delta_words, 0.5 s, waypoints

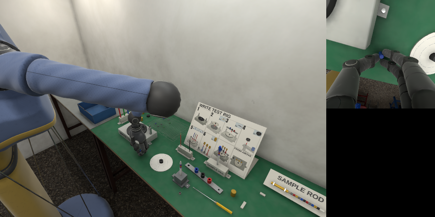R -193 827 840, -1 100 0, 85 0 -53, 1, tips 0 -13 176, 15 14 179, -15 9 177. Base. Camera 1653, -3 52 85, 100 5 0

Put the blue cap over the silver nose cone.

R left 1 up 16 close 1t500503499i500496498m500500500 B500500500
